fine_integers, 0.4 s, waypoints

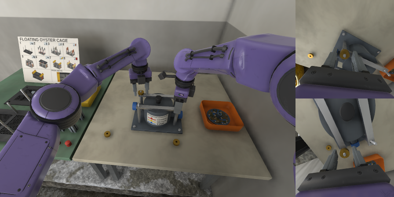R 538 -128 139, 0 0 -100, 96 -29 0, 46. L 635 40 140, 0 0 -100, 21 -98 0, 46. Base. Camera 134 1 556, 74 1 -68, 1 -100 0
53804,-12799,13941,-25261,-18650,-34,4642,63522,4025,14046,31238,3243,-18,4634,0,0,0

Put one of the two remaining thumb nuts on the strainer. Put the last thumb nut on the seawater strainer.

53753,-12799,15352,-25056,-18930,-29,4699,63477,4089,15348,31223,3386,-16,4692,-2,0,1
